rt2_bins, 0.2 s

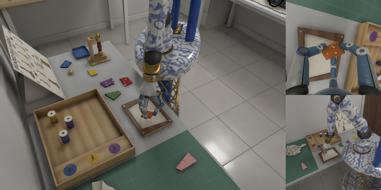R 440 47 75, 40 5 -92, 41 -90 13, 44, tips 0 -29 146, 25 15 146, -28 16 147. Base. Camera 1060 195 808, -69 -19 -70, -27 96 0

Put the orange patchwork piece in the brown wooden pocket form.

0 98 115 127 129 171 97 202 128 128 128 128 128 128 128 128 128 128 128 128
